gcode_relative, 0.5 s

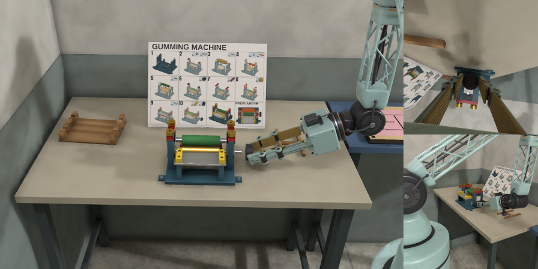R 318 -546 877, 92 0 -38, 0 100 0, 50. Base. Camera 468 509 1627, 1 -84 -55, -100 -2 1

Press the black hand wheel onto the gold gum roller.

G91 G1 X5.9 Y0.3 Z-0.2 A0.0 B0.0 C0.0 S41.5
